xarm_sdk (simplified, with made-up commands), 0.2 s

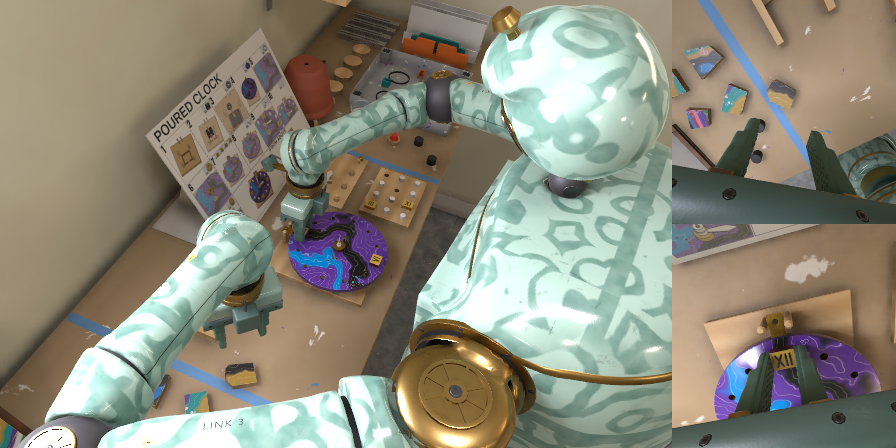R 454 -120 57, -1 -1 -100, 19 -98 1, 23. L 364 172 157, 1 0 -100, -56 -83 -1, 50. Base. Camera 79 463 867, 31 -59 -75, -84 -54 9
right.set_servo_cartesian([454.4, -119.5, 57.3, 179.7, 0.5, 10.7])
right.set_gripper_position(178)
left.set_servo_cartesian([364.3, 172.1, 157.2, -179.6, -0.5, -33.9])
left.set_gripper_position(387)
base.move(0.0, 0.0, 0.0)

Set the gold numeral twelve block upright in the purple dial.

right.set_servo_cartesian([453.5, -119.8, 56.8, 179.6, 0.5, 10.7])
right.set_gripper_position(294)
left.set_servo_cartesian([364.3, 172.0, 157.2, -179.6, -0.5, -33.9])
